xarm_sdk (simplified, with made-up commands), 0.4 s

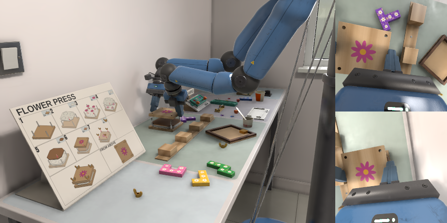R 634 -122 75, 13 45 -88, 96 -27 1, 0. L 499 -86 75, -14 -45 -88, -97 26 1, 0. Base. Camera 300 1164 443, 19 -94 -27, -98 -20 -2
right.set_servo_cartesian([634.5, -121.9, 75.2, 179.5, -28.0, 74.6])
right.set_gripper_position(0)
left.set_servo_cartesian([498.8, -86.4, 74.5, 179.0, -28.1, -104.7])
left.set_gripper_position(0)
base.move(0.0, 0.0, 0.0)

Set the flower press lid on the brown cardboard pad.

right.set_servo_cartesian([636.3, -122.6, 70.1, 179.7, -27.9, 74.8])
left.set_servo_cartesian([504.1, -88.1, 70.8, 179.8, -28.1, -104.8])
left.set_gripper_position(1)
base.move(-0.3, 0.1, 0.0)
